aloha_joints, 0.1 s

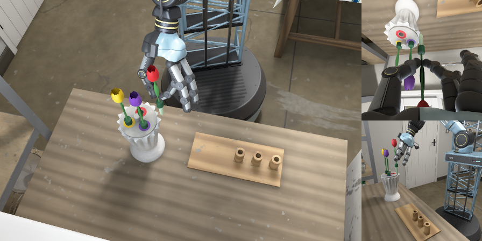R joints 95 47 86 134 -98 45 -3, 591 -279 336, 51 -26 -82, 52 85 6, 1, tips 0 -14 176, 30 100 174, 0 11 178, -30 100 174. Torso joints 555. Camera 1119 -236 1152, -47 1 -88, 13 99 -6
[1.662, 0.813, 1.508, 2.332, -1.717, 0.790, -0.059, 0.01, 0.000, -0.014, 0.176, 0.030, 0.100, 0.174, 0.000, 0.011, 0.178, -0.030, 0.100, 0.174, 0.555]

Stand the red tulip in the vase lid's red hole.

[1.760, 0.825, 1.511, 2.313, -1.687, 0.746, -0.179, 0.00, 0.000, -0.009, 0.174, 0.030, 0.100, 0.174, 0.000, 0.004, 0.175, -0.030, 0.100, 0.174, 0.556]
